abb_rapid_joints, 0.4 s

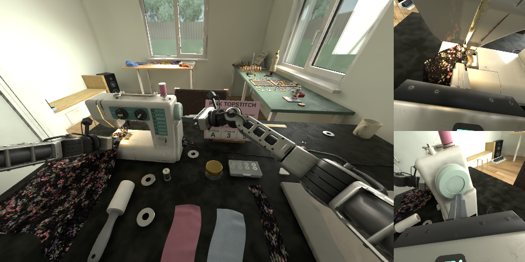R joints 66 10 -61 61 -72 36 -53, 617 108 203, 33 91 -25, 94 -34 0, 0. L joints 89 73 -116 90 13 -15 -98, 584 445 94, 87 0 -50, -3 -100 -5, 0. Torso joints 337. Base. Head 6 34. Camera 127 7 478, 82 8 -56, 10 -99 0
T_ROB_R: MoveAbsJ [65.6,10.4,-60.6,60.7,-71.6,35.9,-53.5], vmax, fine, tool0;
T_ROB_R: g_MoveTo 0.0;
T_ROB_L: MoveAbsJ [89.0,73.1,-116.5,90.0,12.7,-15.1,-98.0], vmax, fine, tool0;
T_ROB_L: g_MoveTo 0.0;
Set_torso [336.5];
Set_base [0.0,0.0,0.0];
Set_head [5.7,34.4];

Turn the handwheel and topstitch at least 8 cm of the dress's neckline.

T_ROB_R: MoveAbsJ [70.6,3.2,-56.8,44.9,-67.9,42.1,-61.5], vmax, fine, tool0;
T_ROB_R: g_MoveTo 0.3;
T_ROB_L: MoveAbsJ [89.0,72.9,-116.7,89.6,12.9,-14.9,-98.0], vmax, fine, tool0;
T_ROB_L: g_MoveTo 0.2;
Set_base [0.2,0.1,0.0];
Set_head [5.7,34.3];
